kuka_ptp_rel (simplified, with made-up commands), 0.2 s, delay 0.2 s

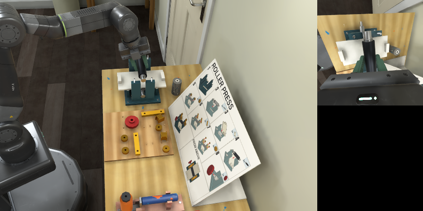R joints 0 26 66 -6 75 -66, 618 -92 144, 23 -11 -97, 89 -39 26, 34. Torso joints 227. Base. Camera 198 -833 937, 37 52 -77, 85 -52 5

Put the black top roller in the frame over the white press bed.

PTP_REL {A1 0.04, A2 0.21, A3 1.50, A4 -0.05, A5 -1.70, A6 0.16}
GRIP(23.5)
